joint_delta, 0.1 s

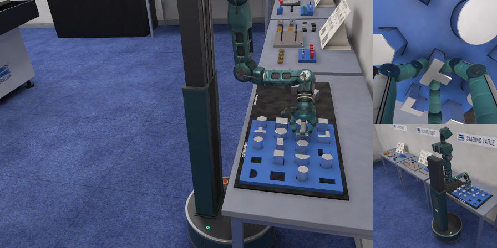R joints 11 -3 100 -40 -86 -105, 360 -129 870, 0 -3 -100, -5 100 -3, 19, tips 0 -20 152, 14 8 151, -15 9 151. Torso joints 811. Base. Camera 363 -1426 1708, -32 79 -51, 94 32 -10

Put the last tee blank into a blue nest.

R510500540514473467502t500499500i501501500m499501500 B500500500
